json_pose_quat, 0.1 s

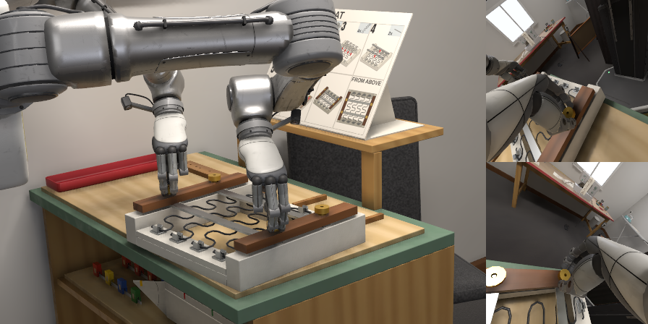R 527 -186 111, 0 0 -100, -44 -90 0, 21, tips 15 32 134, 25 69 135, 7 70 135, -11 44 71. L 500 136 110, 0 0 -100, 44 90 0, 20, tips 15 -32 134, 25 -68 135, 7 -69 135, -11 -43 70. Base. Camera -288 -1266 592, 55 79 -26, 81 -58 -5
{"right": {"position": [0.527, -0.186, 0.111], "rotation": [0.001, 0.974, -0.227, 0.000], "gripper": 0.021, "thumb": [0.015, 0.032, 0.134], "index": [0.025, 0.069, 0.135], "middle": [0.007, 0.070, 0.135], "ring": [-0.011, 0.044, 0.071]}, "left": {"position": [0.500, 0.136, 0.110], "rotation": [0.000, -0.226, -0.974, 0.001], "gripper": 0.020, "thumb": [0.015, -0.032, 0.134], "index": [0.025, -0.068, 0.135], "middle": [0.007, -0.069, 0.135], "ring": [-0.011, -0.043, 0.070]}, "base": [0.000, 0.000, 0.000]}

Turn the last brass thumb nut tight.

{"right": {"position": [0.527, -0.185, 0.111], "rotation": [0.001, 0.948, -0.319, 0.000], "gripper": 0.005, "thumb": [0.016, 0.044, 0.131], "index": [0.025, 0.064, 0.134], "middle": [0.006, 0.064, 0.132], "ring": [-0.011, 0.043, 0.068]}, "left": {"rotation": [0.000, -0.318, -0.948, 0.002], "gripper": 0.005, "thumb": [0.017, -0.047, 0.130], "index": [0.024, -0.061, 0.133], "middle": [0.007, -0.062, 0.133], "ring": [-0.011, -0.043, 0.067]}}
